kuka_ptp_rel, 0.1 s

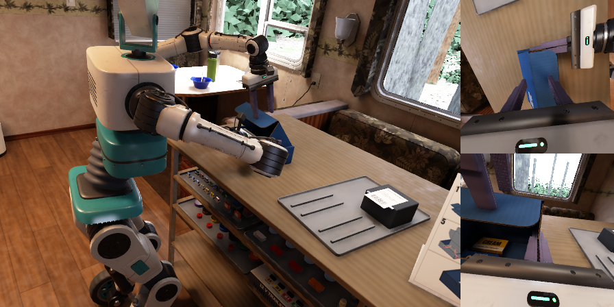R joints 73 35 -106 121 -15 -84 103, 566 -97 103, 98 7 -20, 7 -100 0, 2. L joints 108 6 -91 75 91 -91 -18, 537 -19 198, 28 1 -96, -96 -5 -28, 58. Torso joints 331. Base. Camera -179 -1020 628, 45 77 -45, 88 -46 11

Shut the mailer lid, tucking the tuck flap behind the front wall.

R: GRIP(3.1)
L: PTP_REL {A1 -1.47, A2 -2.00, A3 0.45, A4 -6.77, A5 1.91, A6 -1.56, A7 -4.57}
L: GRIP(58.1)
